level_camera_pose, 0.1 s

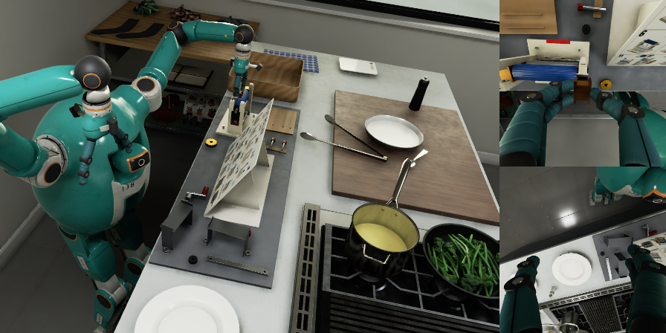R -280 673 819, 0 100 0, 43 0 90, 126, tips 0 -75 146, 12 74 147, -12 74 147. L 42 845 1546, 0 100 1, -22 1 -97, 20, tips 0 18 145, 12 -19 147, -12 -19 146. Base. Camera 1078, 6 62 78, 99 -10 0
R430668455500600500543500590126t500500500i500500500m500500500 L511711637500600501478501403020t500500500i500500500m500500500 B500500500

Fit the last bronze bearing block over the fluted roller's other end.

L511713637501600501478502403005t500483493i500515495m500513496
